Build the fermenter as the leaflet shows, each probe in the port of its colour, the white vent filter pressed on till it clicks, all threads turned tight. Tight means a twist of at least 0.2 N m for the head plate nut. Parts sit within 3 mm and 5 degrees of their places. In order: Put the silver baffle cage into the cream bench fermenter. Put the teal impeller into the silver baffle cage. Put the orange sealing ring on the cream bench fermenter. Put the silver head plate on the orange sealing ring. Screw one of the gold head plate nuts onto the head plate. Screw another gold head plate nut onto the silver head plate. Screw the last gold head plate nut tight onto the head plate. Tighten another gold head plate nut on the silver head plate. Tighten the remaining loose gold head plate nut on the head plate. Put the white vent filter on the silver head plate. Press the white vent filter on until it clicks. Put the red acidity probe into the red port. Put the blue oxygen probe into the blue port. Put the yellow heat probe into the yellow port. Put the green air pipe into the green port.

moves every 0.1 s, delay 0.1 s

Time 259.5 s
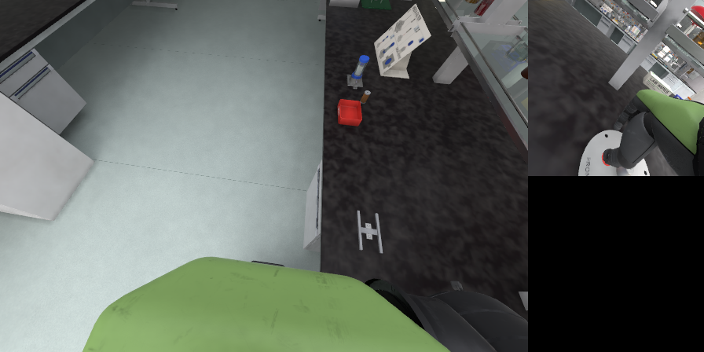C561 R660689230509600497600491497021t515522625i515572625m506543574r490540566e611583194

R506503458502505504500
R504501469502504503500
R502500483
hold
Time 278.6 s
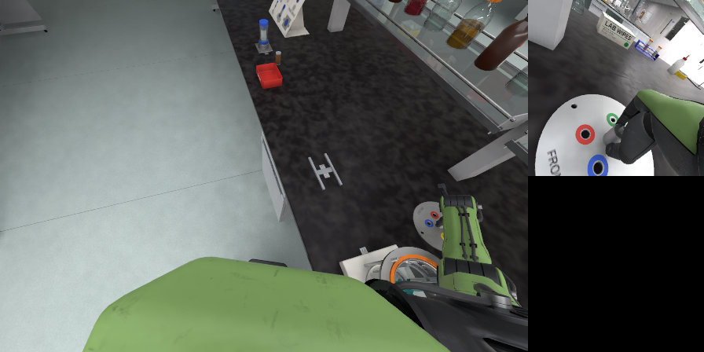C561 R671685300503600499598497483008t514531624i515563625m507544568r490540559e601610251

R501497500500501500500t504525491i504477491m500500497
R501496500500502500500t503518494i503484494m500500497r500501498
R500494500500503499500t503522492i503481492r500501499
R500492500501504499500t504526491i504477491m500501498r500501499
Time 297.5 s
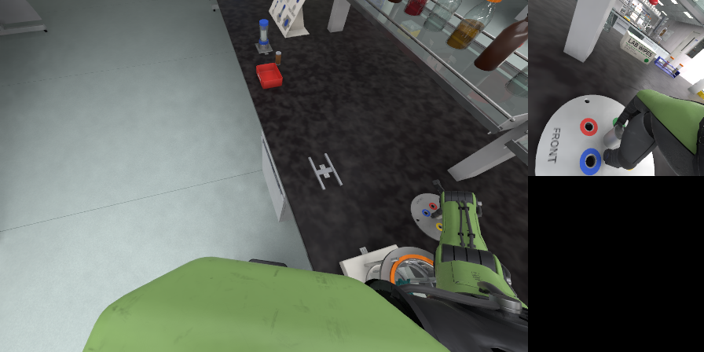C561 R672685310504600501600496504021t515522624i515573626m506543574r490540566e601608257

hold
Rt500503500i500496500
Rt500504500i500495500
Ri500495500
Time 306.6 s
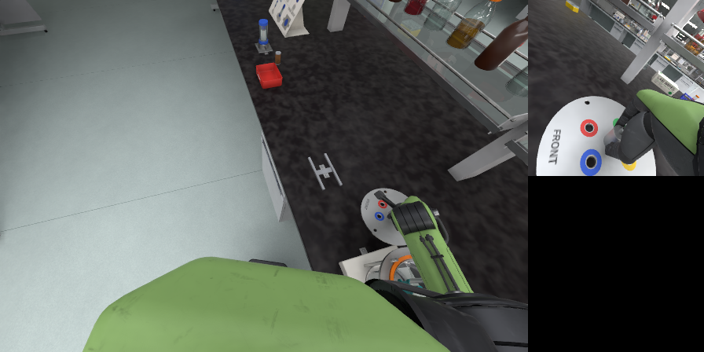C561 R608657303504600505587494550008t515530625i515562626m507545563r490543555e596613213

R484493499500494501500
R482491500500492500500
R481492500500491500500
R479492500500491501500
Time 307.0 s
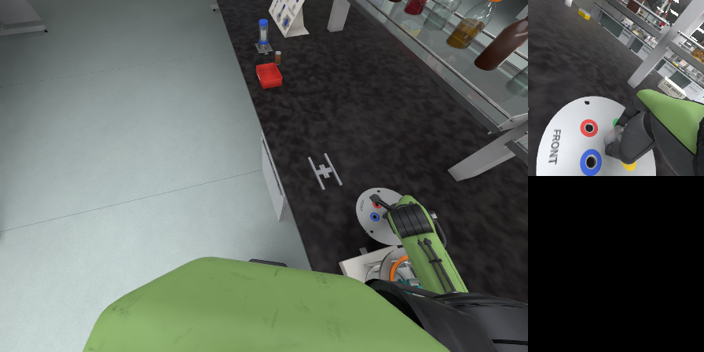C561 R603656303504600506582494558008t515530625i515562626m507545563r490543555e595613212

R478492499500491501500
R477491499500490501500
R477492498500490500500
R476492497500490501500
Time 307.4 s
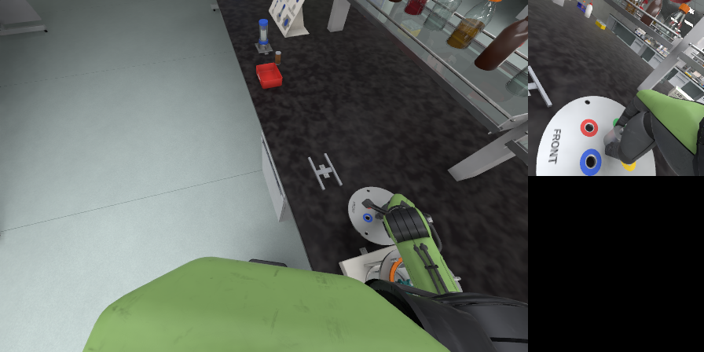C561 R595655302503600506573494568008t515530625i515562626m507545563r490543555e592615210

R476493496500490501500
R476494496500490501500
R476494495500490501500
R475495495500491501500
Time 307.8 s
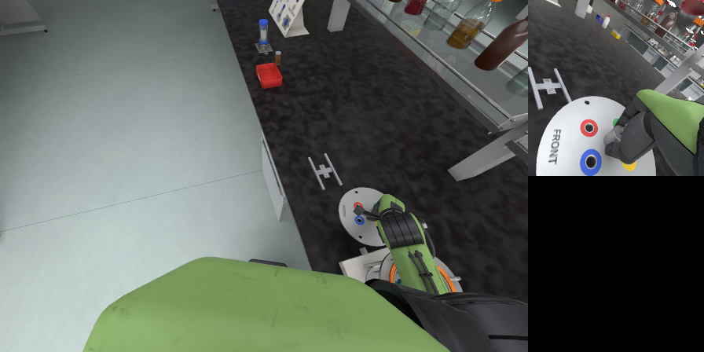C561 R587653301502600506563494577008t515530625i515562626m507545563r490543555e588617207

R475497494499491501500
R475499494499490501500
R475501494499490501500
R476502494500490501500
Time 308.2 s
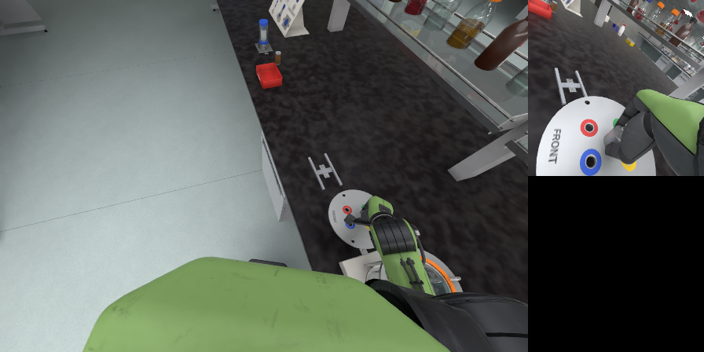C561 R578654299500600505553495585008t515530625i515562626m507545563r490543555e581620204

R477503496500491501500
R478504499500491501500
R479509501500492501500
R480514502500493501500
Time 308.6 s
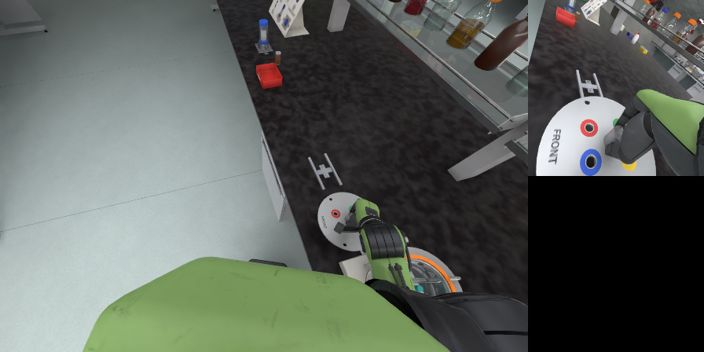C561 R570657299499600505542496591008t515530625i515562626m507545563r490543555e571623202

R483516504500494501500
R487516507500495500500
R491515508500496500500
R493514508500497500500
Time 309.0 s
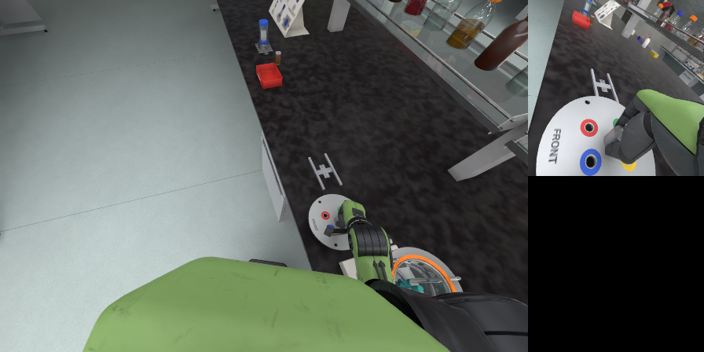C561 R565666301498600504534497594008t515530625i515562626m507545563r490543555e561626202

R495512507501498500500
R496510506501498500500
R497509507
R498509507500499500500
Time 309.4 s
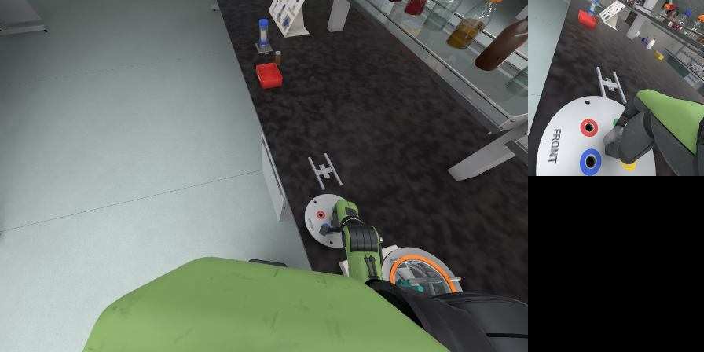C561 R563673304498600504531496595008t515530625i515562626m507545563r490543555e557628204

R499507506
R499504504
R499499502
hold
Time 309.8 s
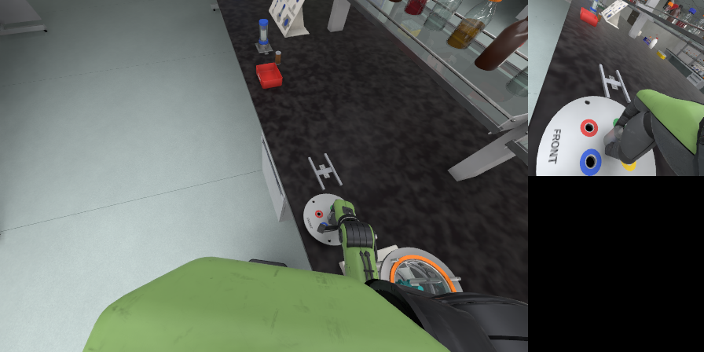C561 R563677306498600504530497595008t515530625i515562626m507545563r490543555e555629207

hold
Rt504538482i507464481
hold
hold
R499495498
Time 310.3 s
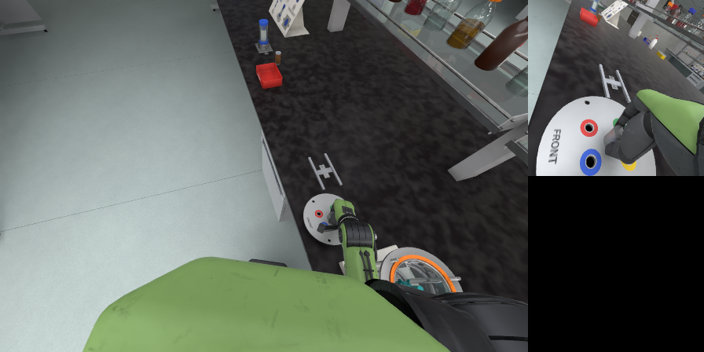C561 R563677306498600504531497595008t515530625i516562626m507545563r490543555e555630207

hold
hold
hold
R498498499
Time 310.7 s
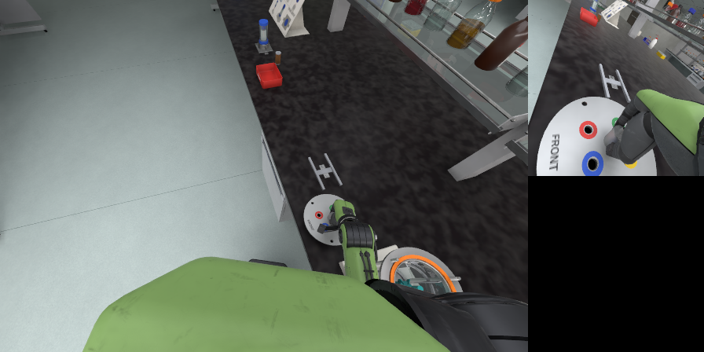C561 R563678306498600504531497595008t514530624i516562626m507545563r490543555e555629207

R498501499
R499505499501500500500
R499506499
R499505499501500501500
